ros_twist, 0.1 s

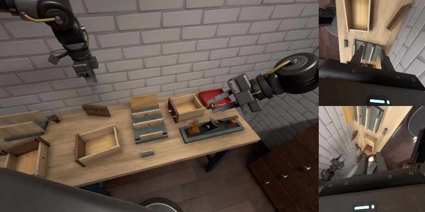R 452 -102 1252, 0 71 -71, -49 -61 -62, 24. L 499 388 1228, 0 0 -100, 90 44 -1, 45. Base. Camera 127 16 1573, 66 14 -74, 21 -98 0

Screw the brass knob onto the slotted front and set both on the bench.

right_twist: {linear: {x: 0.000, y: 0.000, z: 0.000}, angular: {x: 0.00, y: 0.00, z: 0.00}}
right_gripper: {position: 0.000}
left_twist: {linear: {x: 0.040, y: 0.081, z: -0.113}, angular: {x: 0.00, y: 0.00, z: -1.82}}
left_gripper: {position: 0.045}
cmd_vel: {linear: {x: 0.000, y: 0.000}, angular: {z: 0.00}}
